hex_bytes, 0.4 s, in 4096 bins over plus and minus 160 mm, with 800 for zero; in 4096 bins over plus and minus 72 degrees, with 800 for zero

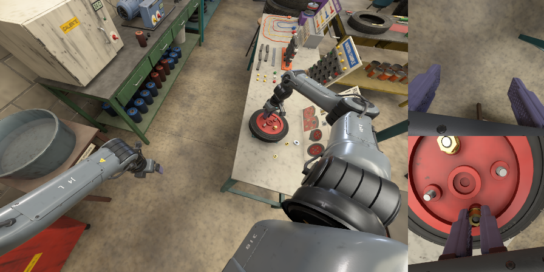R 409 721 537, 0 100 0, -94 0 -34, 16. L -257 658 160, 3 100 3, 100 -3 2, 94. Base. Camera 818, 0 88 47, 100 0 0

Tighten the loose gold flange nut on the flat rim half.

80680280A8017FD748B66800800800800800800000800800800
